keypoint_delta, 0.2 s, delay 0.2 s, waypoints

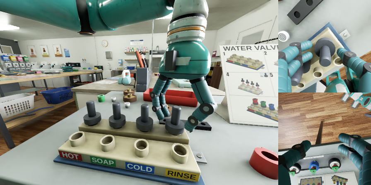R 384 -55 -133, 1 100 1, -96 0 27, 49, tips 0 -34 146, 12 33 147, -12 33 147. L 80 110 182, 0 100 -1, 63 -1 -78, 44, tips 0 31 145, 12 -30 147, -12 -30 147. Base. Camera 187, 0 28 96, 100 0 0

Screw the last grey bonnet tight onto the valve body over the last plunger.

R500499500495501502504501500t500499500i500500500m500500500 L500512500497500503503500497t500498501i500501500m500500500 B500500500
